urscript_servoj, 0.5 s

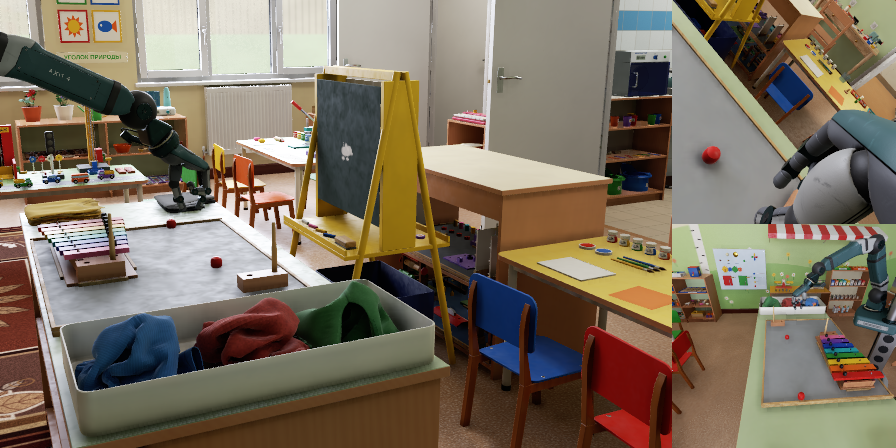R joints -51 22 94 28 0, 441 484 185, -1 0 -100, 63 78 -1, 11, tips 15 28 124, 15 65 125, 7 44 74. Torso joints 471. Base. Camera 1122 -930 534, -24 94 -25, 97 25 0
servoj([-0.8917, 0.3801, 1.6368, 0.4822, 0.0008])
rq_move(225)
set_thumb([0.015, 0.028, 0.124])
set_index([0.015, 0.065, 0.125])
set_middle([0.007, 0.044, 0.074])
set_torso([0.471])
set_base([0.000, 0.000, 0.0000])

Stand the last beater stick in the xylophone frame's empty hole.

servoj([-0.7653, 0.6473, 1.2224, 0.6216, -0.0077])
rq_move(226)
set_thumb([0.015, 0.027, 0.124])
set_base([0.000, 0.000, 0.0002])
